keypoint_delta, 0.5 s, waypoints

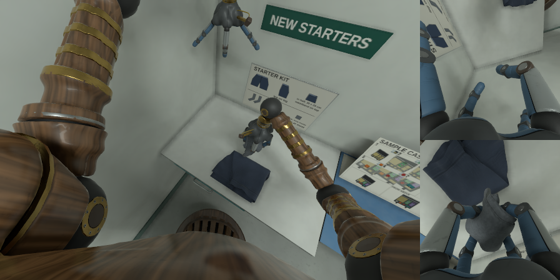R 242 736 430, 0 100 0, 35 0 94, 40, tips 0 -30 178, 30 1 178, 0 30 178, -29 0 178. L 73 394 751, 0 100 0, -11 0 -99, 46, tips 0 32 179, 146 0 157, 0 -33 179, -146 0 158. Base. Head 10 58. Camera 1735, 0 85 52, 100 0 0

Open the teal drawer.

R500500501502501504499501495t500500500i500500500m500500500 L500501501500500496501500505t500500500i500500500m500500500r500500500 B478500498 E499500
